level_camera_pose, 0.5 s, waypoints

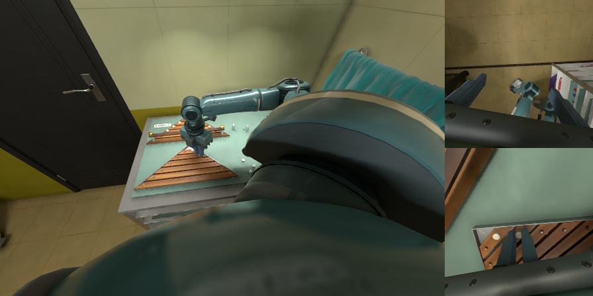R -95 466 392, -1 100 0, 88 1 -48, 11. L -486 265 -245, -1 100 1, 13 -1 99, 110. Base. Head -51 48. Camera 503, 0 74 67, 100 0 0
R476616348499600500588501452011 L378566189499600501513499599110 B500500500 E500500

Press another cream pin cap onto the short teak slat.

R476621348500600500588500452000 L378566189499600500513500599110
